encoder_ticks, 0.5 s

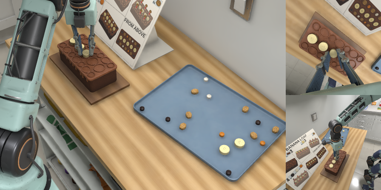R joints -35 45 15 79 -13 57 0, 451 409 109, 0 0 -100, 79 -62 0, 25. Torso joints 403. Base. Camera -61 -625 1066, 41 56 -72, 81 -59 0
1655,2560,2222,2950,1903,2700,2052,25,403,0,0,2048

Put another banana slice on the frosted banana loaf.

1655,2561,2221,2950,1903,2698,2052,40,403,0,0,2048
